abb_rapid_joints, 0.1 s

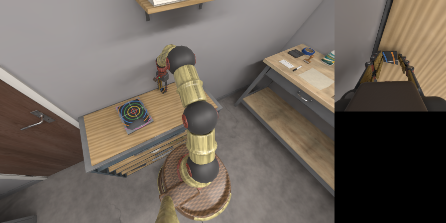R joints 11 36 28 67 0 48 56, 712 -130 43, 0 -1 -100, -91 -40 0, 50. Torso joints 274. Base. Camera 42 160 870, 46 -23 -86, -44 -90 0
MoveAbsJ [10.7,35.8,28.2,67.4,-0.3,48.3,55.6], vmax, fine, tool0;
g_MoveTo 49.9;
Set_torso [274.1];
Set_base [0.0,0.0,0.0];

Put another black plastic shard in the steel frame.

g_MoveTo 41.3;
Set_base [0.0,-0.1,0.0];
